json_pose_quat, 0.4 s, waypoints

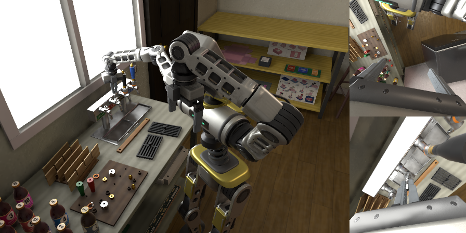R 156 -725 264, 0 0 -100, -99 16 0, 7. L 280 137 643, 0 0 -100, 0 100 0, 110. Base. Camera 665 661 1124, -45 -67 -59, -82 57 -1
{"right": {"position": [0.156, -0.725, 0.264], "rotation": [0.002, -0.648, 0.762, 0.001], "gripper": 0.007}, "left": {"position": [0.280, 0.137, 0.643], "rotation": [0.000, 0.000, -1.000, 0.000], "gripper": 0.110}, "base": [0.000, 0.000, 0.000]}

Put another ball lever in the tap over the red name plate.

{"right": {"position": [0.156, -0.725, 0.260], "rotation": [0.002, -0.470, 0.883, 0.001], "gripper": 0.000}, "left": {"position": [0.280, 0.136, 0.643]}}
